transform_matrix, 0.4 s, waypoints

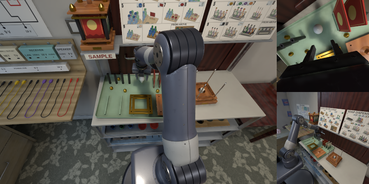R 586 93 123, 20 -5 -98, -20 -98 1, 54. Base. Camera 16 150 691, 62 -4 -78, -6 -100 0
matrix: 0.959 -0.199 0.202 0.586 -0.193 -0.980 -0.050 0.093 0.207 0.009 -0.978 0.123; gripper: 0.054
base: 0.000 0.000 0.000

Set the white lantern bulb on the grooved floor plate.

matrix: 0.959 -0.192 0.207 0.630 -0.187 -0.981 -0.043 0.094 0.211 0.003 -0.977 0.122
